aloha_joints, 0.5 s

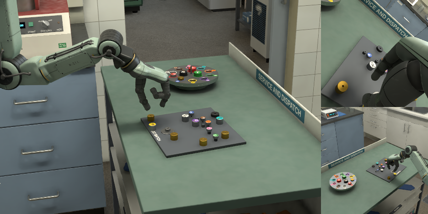R joints 26 -7 120 18 -76 -26, 499 -117 967, 6 1 -100, 100 2 6, 17, tips 20 31 149, 20 82 150, 8 52 89, -13 48 79. Torso joints 788. Base. Camera 75 -1654 1640, 25 88 -39, 96 -29 -3
[0.457, -0.127, 2.087, 0.313, -1.326, -0.448, 0.15, 0.020, 0.031, 0.149, 0.020, 0.082, 0.150, 0.008, 0.052, 0.089, -0.013, 0.048, 0.079, 0.788, 0.000, 0.000, 0.000]

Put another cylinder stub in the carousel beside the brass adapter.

[0.556, -0.151, 2.018, 0.364, -1.269, -0.561, 0.15, 0.019, 0.030, 0.149, 0.020, 0.082, 0.150, 0.008, 0.052, 0.090, -0.013, 0.049, 0.079, 0.788, 0.000, 0.000, 0.000]
